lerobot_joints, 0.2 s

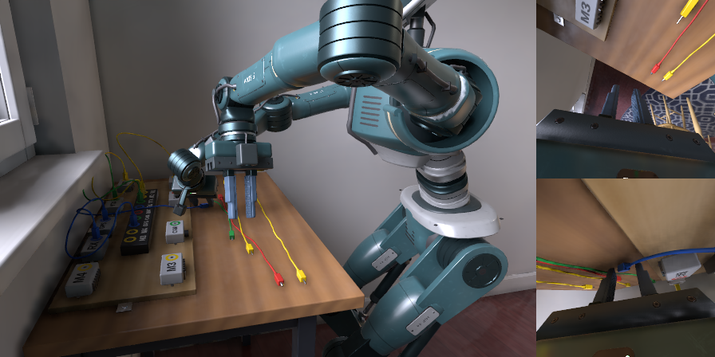R joints 79 -15 -114 30 75 -104 -41, 544 -88 780, -4 -69 -72, 100 -5 -1, 34. L joints 117 48 -120 115 95 -95 0, 398 283 909, -6 38 -92, -88 -45 -13, 23. Torso joints 314. Base. Camera 342 861 1155, 2 -95 -30, -100 -2 0
{"right_j1.pos": 79.2, "right_j2.pos": -14.8, "right_j3.pos": -113.8, "right_j4.pos": 30.4, "right_j5.pos": 74.8, "right_j6.pos": -104.4, "right_j7.pos": -41.0, "right_grip.pos": 31, "left_j1.pos": 116.7, "left_j2.pos": 47.9, "left_j3.pos": -120.3, "left_j4.pos": 114.9, "left_j5.pos": 94.7, "left_j6.pos": -95.2, "left_j7.pos": 0.0, "left_grip.pos": 21, "t1.pos": 314.3, "forward.pos": 0.0, "left.pos": 0.0, "turn_left.pos": 0.0}

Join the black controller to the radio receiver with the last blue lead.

{"right_j1.pos": 78.4, "right_j2.pos": -15.4, "right_j3.pos": -114.0, "right_j4.pos": 29.1, "right_j5.pos": 74.3, "right_j6.pos": -103.8, "right_j7.pos": -41.6, "right_grip.pos": 31, "left_j1.pos": 116.7, "left_j2.pos": 47.8, "left_j3.pos": -120.3, "left_j4.pos": 114.9, "left_j5.pos": 94.7, "left_j6.pos": -95.2, "left_j7.pos": 0.0, "left_grip.pos": 21, "t1.pos": 314.3, "forward.pos": -0.1, "left.pos": 0.0, "turn_left.pos": 0.0}
